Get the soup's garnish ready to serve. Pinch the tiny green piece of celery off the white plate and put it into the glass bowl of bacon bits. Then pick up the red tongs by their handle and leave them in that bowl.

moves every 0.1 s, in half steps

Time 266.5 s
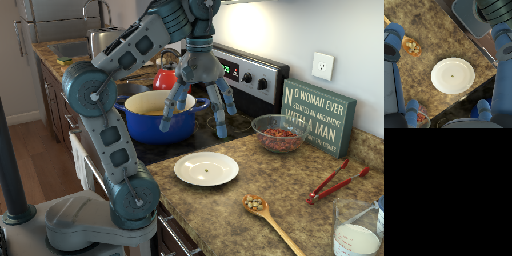C525 R503584447500600500449500586161t500407658i593500658m500593658r407500658e447557420

hold
Ri503500499r497500499
Ri511500495r489500495
Ri518500490r482500490
Ri521500487r479500487
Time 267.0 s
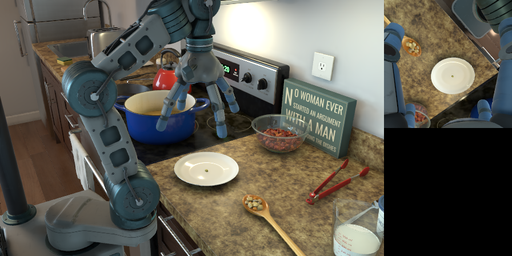C525 R503584447500600500449500586161t500407658i605500652m500593658r395500652e447557420

hold
Ri513500491r487500491
Ri508500494r492500494
Ri507500494r493500494
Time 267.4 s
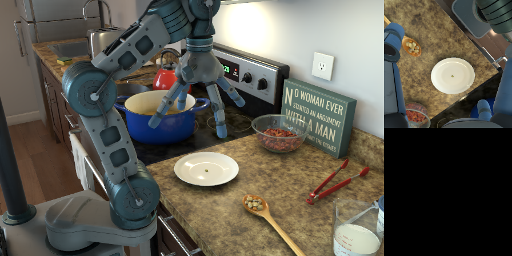C525 R503584447500600500449500586161t500407658i621500641m500593658r379500641e447557420

Rt500501500i504500496m500499500r496500496
R501510507500508500500t500512500m500488500
R502526521500524500500
R504542535500538500500t500511500m500489500
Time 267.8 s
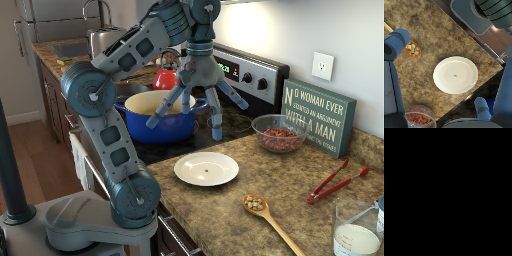C525 R503588449500600500460500592146t500418658i624500638m500583658r376500638e447557421

R506554546500550500500t500510499m500490499
R506560551500556500500t500511500m500489500
R506562551500556500500t500511500m500489500
R506562551500556500500t500512500m500489500
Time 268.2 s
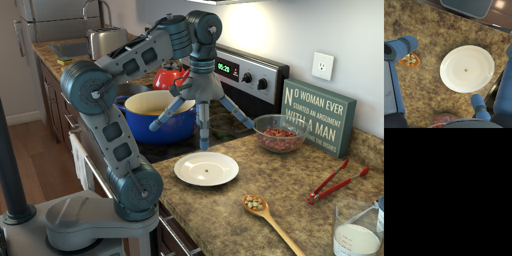C525 R505602460499600499500501600122t500430658i624500638m500571658r376500638e446558425

R508562552501556498500t500511500m500489500
R508560552501558498500t500511500m500489500
R506560551503558499500t500512500m500489500
R506562551501556498500t500512500m500489500
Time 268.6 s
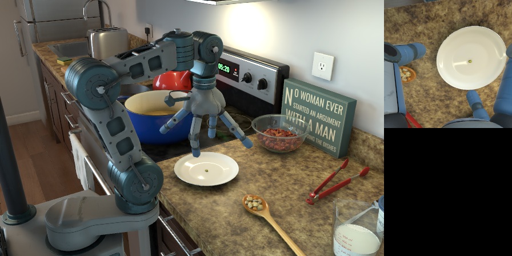C525 R506615471500600500542500591095t500445658i624500638m500559658r376500638e446558431

R506562551500556500500t500512499m500489499
R506564551500556500500t500512488m500488498
R506570551503556499500t500512480m500488490
R505572548503548499500t500513473m500488484
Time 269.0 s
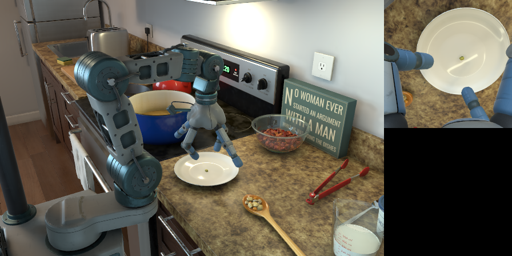C525 R507628481500600499573501569068t500459647i624500638m500546655r376500638e449557440

R506574542501538498500t500511480m500486472
R506566531501528498500t500511489m500488478
R503550523503518499500t500510497m500490485
R501528513503508499500t500508499m500491494
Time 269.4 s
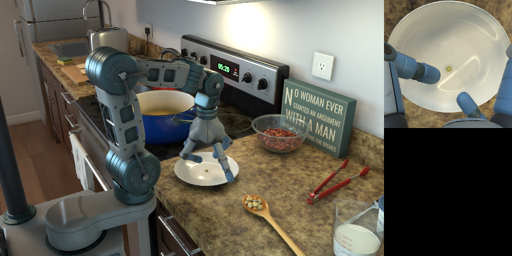C525 R508643489500600500587500550036t500475628i624500638m500530629r376500638e453556447

R500510504t500505500m500493498
R500502500500500500500t500504500m500494499
R501500498t500503500m500495500
Rm500495500
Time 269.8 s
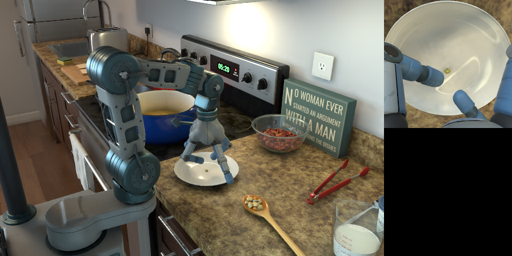C525 R508643489500600500587500550024t500480628i624500638m500523628r376500638e454555448

Rt500502499m500498499
R500502500t500501500m500499500
R500506500m500498500
R500510500t500499500
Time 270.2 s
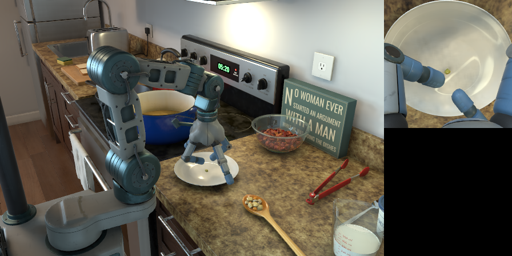C525 R508644489500600500587500550021t500481627i624500638m500521627r376500638e454555448

R500512500
R500512500
R498510499
R498510499
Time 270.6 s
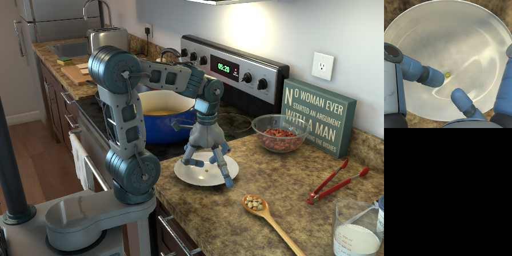C525 R508647489500600500587500550020t500480627i624500638m500519627r376500638e455555448

R500510500
R500512500
R500512500
R500510500
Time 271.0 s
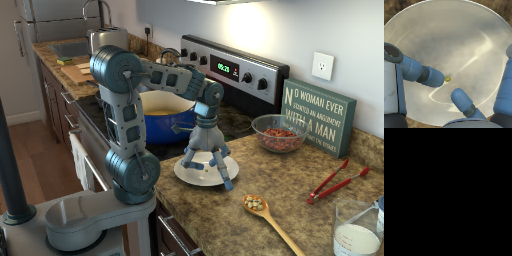C525 R508649489500600500587500550020t500480627i624500638m500519627r376500638e456555449

R500508500
R500508500
R500510500
R500508500
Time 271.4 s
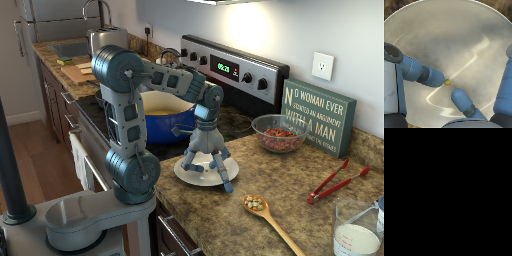C525 R508651489500600500587500550020t500480627i624500638m500519627r376500638e456555449

R500506500
R500508500
R500508500
R500510500
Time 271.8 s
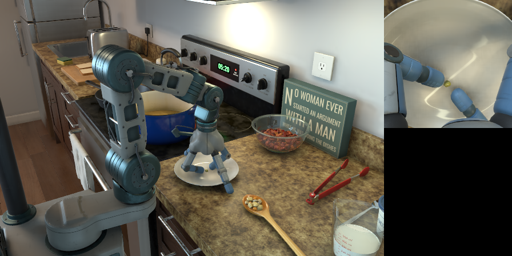C525 R508652489500600500587500550020t500480627i625500637m500519627r375500637e457555450

R500500500
hold
hold
hold
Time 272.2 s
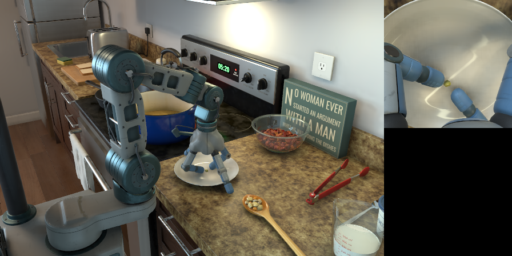C525 R508652489500600500587500550020t500480627i625500637m500519627r375500637e457555450

hold
Rr502500501
R501504498t500505500m500495500r501500501
R501510498
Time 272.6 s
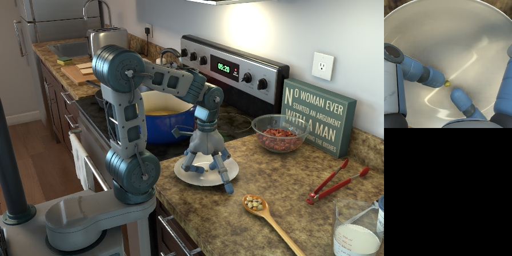C525 R508652489500600500587500550019t500481627i625500637m500518627r375500637e457555450

R501514498t500505500m500495500
R501516498t500505500m500495500
R501516498t500505500m500495500
R498516499t500504501m500496501
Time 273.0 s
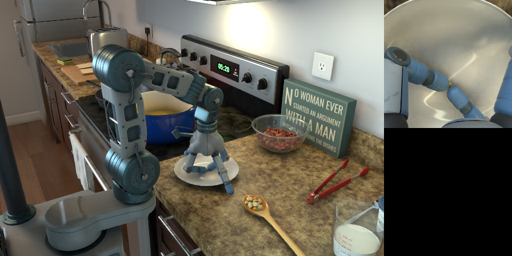C525 R509653489500600500587500550004t500488626i627500635m500512626r373500635e457555450

Rt500504501m500496501
Rt500499501m500500501
Rt500500499i495500505m500499499r505500505
Ri493500507m500499498r507500507
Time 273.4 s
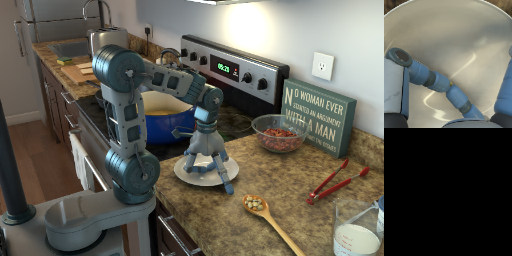C525 R509653489500600500587500550000t500490626i627500635m500510626r373500635e457555450

Rt500501499m500498498
Rm500498499
hold
R501510498t500501500
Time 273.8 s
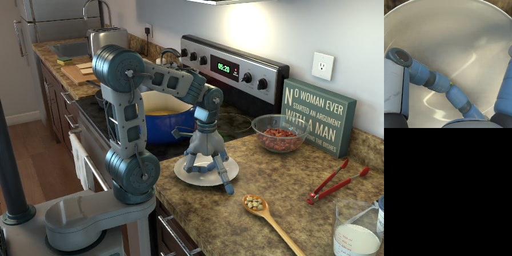C525 R508653489500600500587500550000t500490626i627500636m500509626r373500635e457555450

R501502498
R498494499i493500507r507500507
R498486499r507500507
R500476500500496500500i493500507m500498498r507500507
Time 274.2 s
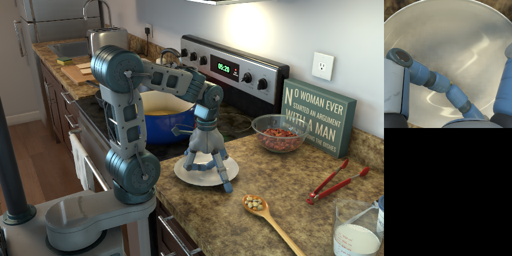C525 R508650489500600500587500550000t500491626i621500640m500509626r379500641e456555449

R502464501500490500500i492500506r508500506
R504452502500482500500i492500506r508500506
R507442503500474500500i493500505r506500505
R514444508500468500500i493500505r507500505
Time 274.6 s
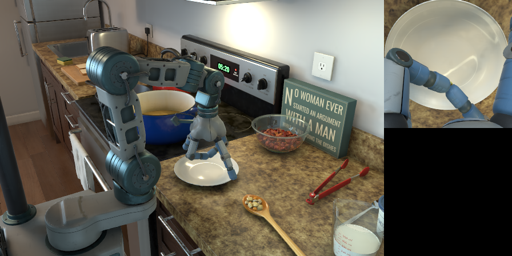C525 R510639489500600500578500563000t500491626i613500647m500509626r387500647e454556447

R522456514500466500500i493500505r506500504
R527466518501466498500i493500504r503500502
R527470518501464498500i496500502r502500501
R528468517501464498500i498500501r502500501
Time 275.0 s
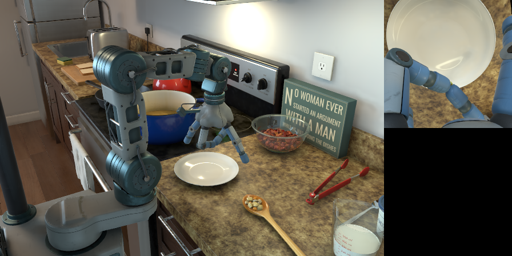C525 R514632493501600501561499579000t500491626i606500652m500509626r392500650e458555448

R529468517501466498500i496500502
R529468517501466498500r503500501
R527470518499464497500r503500501
R529472519499464497500r503500502
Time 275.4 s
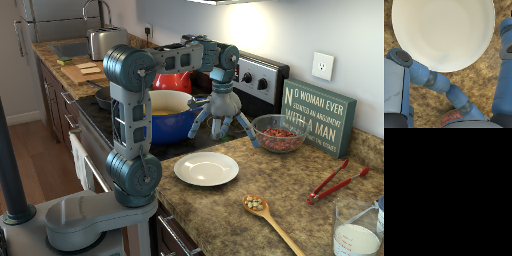C525 R521624497502600501535498594000t500491626i602500653m500509626r396500652e463555450

R534476522501464498500r503500502
R540484524501466498500m500497498
R544492528500466496500
R547498532500464496500
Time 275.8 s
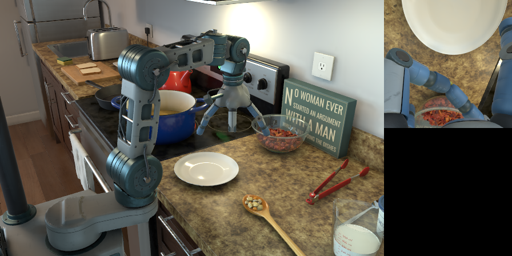C525 R530621502503600502509498600000t500491626i602500653m500509627r398500654e470556456

R550498531500464496500t500501500
R552498530501466494500
R550500531501466494500
R549500533501466494500
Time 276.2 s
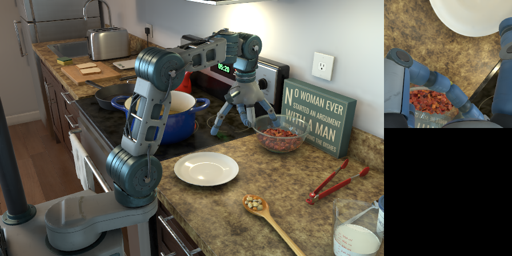C525 R540621508505600503485498599000t500491626i602500654m500509627r398500654e479560463

R549498533502466495500
R554500535501466494500
R562506538501466492500
R564512544502470490500
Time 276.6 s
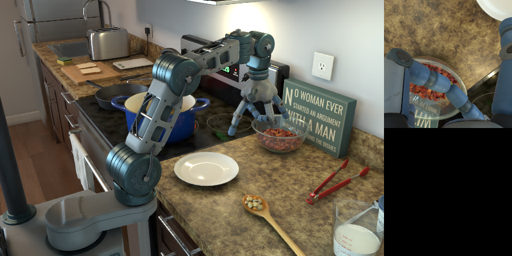C525 R554621517509599505457499590000t500491626i602500654m500509627r398500654e488566471

R564516539505478489500
R553514534504484491500
R541512525503490493500
R528508517503496493500
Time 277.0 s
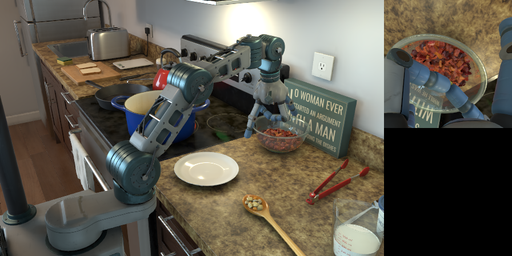C525 R564624523513599508448500585000t500491626i602500654m500509627r398500654e497574478

hold
R502500501501500498500
hold
hold
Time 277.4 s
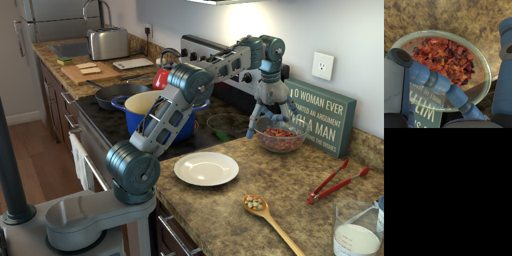C525 R565625524515598509447500585000t500491626i602500654m500509627r398500654e497574478

R502506501502500495500
R503514503506500492500
R503520503508500488500
R502526505508500486500
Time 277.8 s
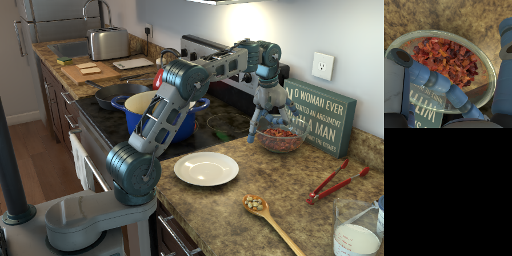C525 R566627525520597513447500585000t500491626i602500654m500509627r398500654e494571475

R503530503509500484500
R501532503511500485500t500501500m500497497
R502528501509500489500
R499520502506498492500
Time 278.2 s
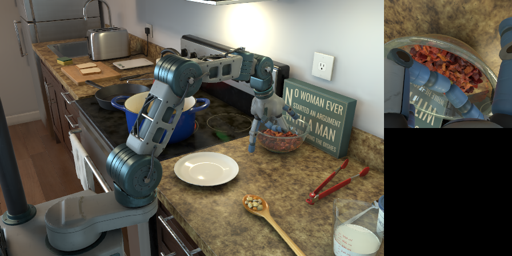C525 R567634526530594519447500585000t500491627i602500654m500509627r398500654e490566470

R500510500
hold
R500500500
hold
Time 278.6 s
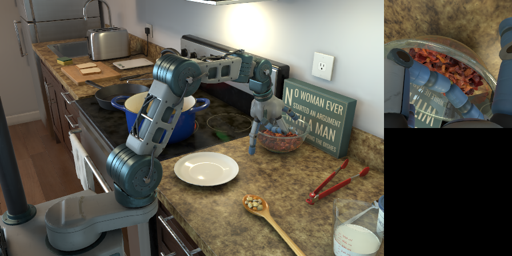C525 R567635526531593520447500585000t500491627i602500654m500509627r398500654e489566469

hold
Rm500499499
Rt500499500m500501500
Rt500496500m500504500
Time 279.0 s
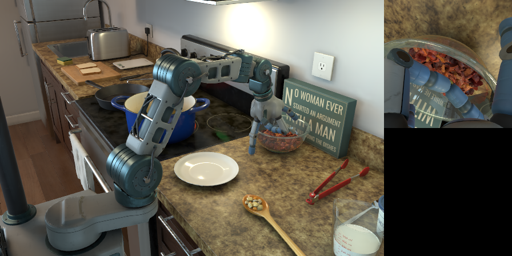C525 R567635526531593520447500585000t500491627i602500654m500509627r398500654e489566470

Rt500494500m500506500
Rt500489500i511500494m500512500r489500493
Ri516500490r486500491
Rt500494501r486500490
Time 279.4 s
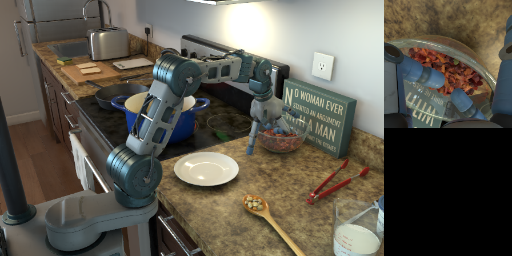C525 R567635526531593520447500585019t500481627i610500649m500519627r391500649e489566470

Ri509500493r487500490
Ri506500495r491500492
Ri506500495r493500495
Ri505500495
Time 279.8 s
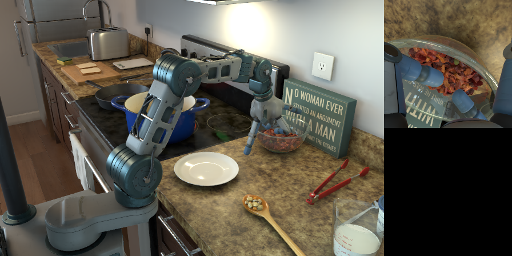C525 R567635526531593520447500585024t500479628i621500641m500522627r377500639e489566470

R500496500
R497480497r499500499
R493458495
R494434489500502500500i501500499
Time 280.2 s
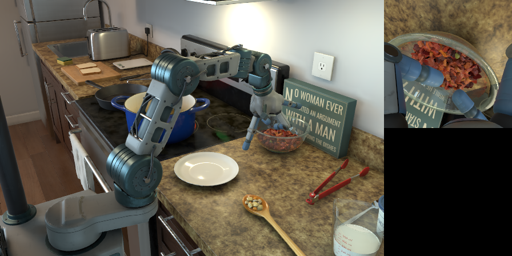C525 R566629525532593520447500585024t500479628i623500639m500522627r376500638e488565469

R497422477499506502500
R512430453500514504500
R528452432502520505500
R543472418501524507500
